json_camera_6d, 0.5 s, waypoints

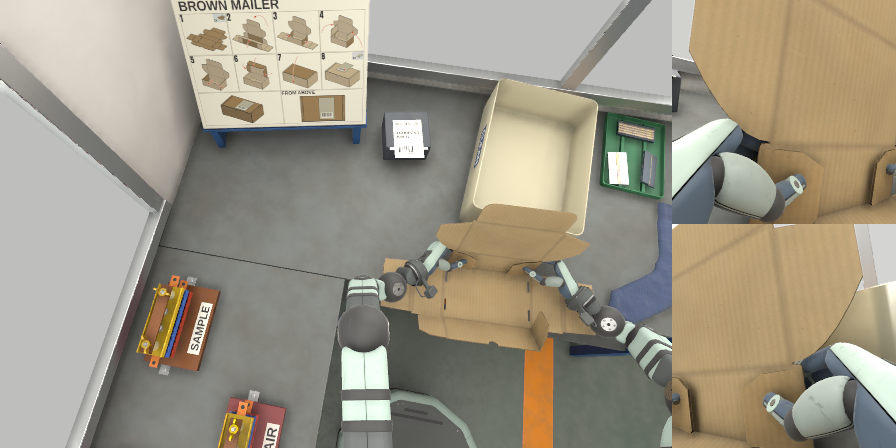R 462 108 980, -92 -10 38, 14 -99 8, 0, tips 17 39 100, 18 53 105, 4 48 104, -10 48 102. L 312 86 987, 93 20 30, -17 98 -14, 1, tips 15 -35 101, 16 -50 104, 4 -46 103, -10 -45 100. Base. Camera 1827, 0 -33 -94
{"right": {"position": [0.462, 0.108, 0.980], "rotation": [-0.368, -0.131, -0.921, 0.140, -0.987, 0.085], "gripper": 0.000, "thumb": [0.017, 0.039, 0.100], "index": [0.018, 0.053, 0.105], "middle": [0.004, 0.048, 0.104], "ring": [-0.010, 0.048, 0.102]}, "left": {"position": [0.312, 0.086, 0.987], "rotation": [0.323, -0.082, -0.943, -0.166, 0.976, -0.142], "gripper": 0.001, "thumb": [0.015, -0.035, 0.101], "index": [0.016, -0.050, 0.104], "middle": [0.004, -0.046, 0.103], "ring": [-0.010, -0.045, 0.100]}, "base": [0.000, 0.000, 0.000]}

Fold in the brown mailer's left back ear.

{"right": {"position": [0.457, 0.110, 0.981], "rotation": [-0.369, -0.127, -0.921, 0.132, -0.988, 0.083], "gripper": 0.000, "thumb": [0.007, 0.058, 0.088], "index": [0.017, 0.032, 0.096], "middle": [0.004, 0.044, 0.102], "ring": [-0.010, 0.048, 0.102]}, "left": {"position": [0.316, 0.084, 0.990], "rotation": [0.315, -0.023, -0.949, -0.200, 0.976, -0.090], "gripper": 0.000, "thumb": [0.012, -0.054, 0.091], "index": [0.016, -0.030, 0.095], "middle": [0.003, -0.040, 0.100], "ring": [-0.010, -0.044, 0.100]}, "base": [0.000, 0.000, 0.000]}
